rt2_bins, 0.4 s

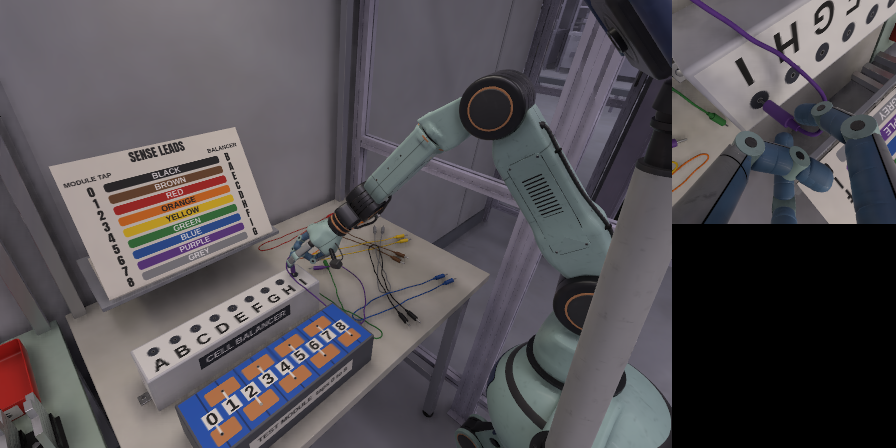R 554 224 145, 46 51 -73, 59 45 67, 29, tips 0 29 102, 16 10 147, -17 10 147. Base. Camera -48 664 742, 60 -59 -54, -68 -73 3

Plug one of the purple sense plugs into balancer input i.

0 128 128 128 128 128 128 242 128 128 128 116 121 122 140 122 122 128 128 128
